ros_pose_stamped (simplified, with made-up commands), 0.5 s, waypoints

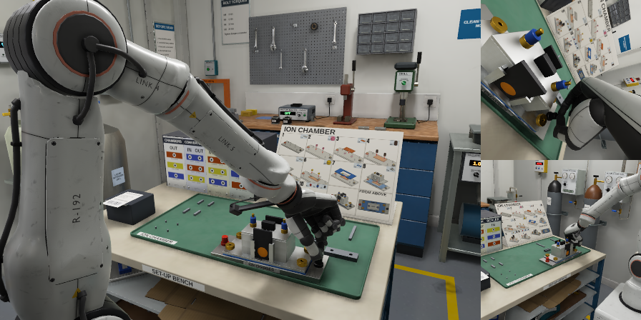R 562 -226 48, -1 -46 -89, 100 -3 0, 0, tips 24 56 155, 27 74 157, 9 61 101, -14 57 90, -30 56 81. Base. Camera -169 -343 491, 88 40 -27, 40 -91 -3
pose: {position: {x: 0.5619, y: -0.2261, z: 0.0483}, orientation: {x: 0.698, y: 0.677, z: -0.168, w: 0.164}}
gripper: {position: 0.0000}
thumb: {thumb_x: 0.0244, thumb_y: 0.0564, thumb_z: 0.1546}
index: {index_x: 0.0265, index_y: 0.0741, index_z: 0.1568}
middle: {middle_x: 0.0094, middle_y: 0.0614, middle_z: 0.1006}
ring: {ring_x: -0.0142, ring_y: 0.0572, ring_z: 0.0898}
little: {little_x: -0.0301, little_y: 0.0562, little_z: 0.0808}
base: {forward: 0.0000, left: 0.0000, turn_left: 0.000}

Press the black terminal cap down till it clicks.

pose: {position: {x: 0.5606, y: -0.2277, z: 0.0376}, orientation: {x: 0.698, y: 0.677, z: -0.168, w: 0.163}}
thumb: {thumb_x: 0.0253, thumb_y: 0.0603, thumb_z: 0.1524}
index: {index_x: 0.0278, index_y: 0.0705, index_z: 0.1546}
middle: {middle_x: 0.0094, middle_y: 0.0617, middle_z: 0.0981}
ring: {ring_x: -0.0143, ring_y: 0.0582, ring_z: 0.0867}
little: {little_x: -0.0302, little_y: 0.0571, little_z: 0.0787}
